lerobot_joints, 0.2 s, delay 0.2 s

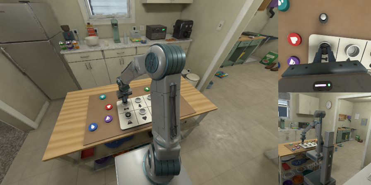R joints 15 22 30 117 -19 35 17, 525 82 81, 17 4 -99, 18 -98 -1, 18. Torso joints 414. Base. Camera 2 125 650, 69 -22 -69, -30 -95 0
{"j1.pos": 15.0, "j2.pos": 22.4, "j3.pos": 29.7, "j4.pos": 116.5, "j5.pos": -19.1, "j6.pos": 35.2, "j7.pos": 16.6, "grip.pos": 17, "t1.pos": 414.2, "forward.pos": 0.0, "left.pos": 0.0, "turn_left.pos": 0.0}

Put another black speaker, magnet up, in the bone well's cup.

{"j1.pos": 13.7, "j2.pos": 23.8, "j3.pos": 28.6, "j4.pos": 116.7, "j5.pos": -20.3, "j6.pos": 34.4, "j7.pos": 17.8, "grip.pos": 0, "t1.pos": 414.2, "forward.pos": 0.1, "left.pos": 0.0, "turn_left.pos": 0.0}
